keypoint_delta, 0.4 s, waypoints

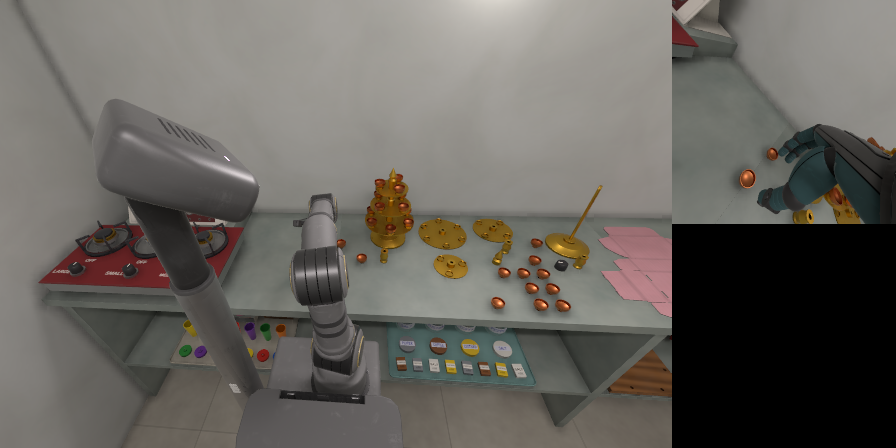R -61 624 743, -1 100 0, 5 0 100, 47, tips 13 10 105, 18 69 105, 4 69 105. Base. Camera 1678, -3 61 79, 100 4 0

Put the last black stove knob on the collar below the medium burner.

R499500499500500497502499506t500501499i500500500m500500500 B500367500
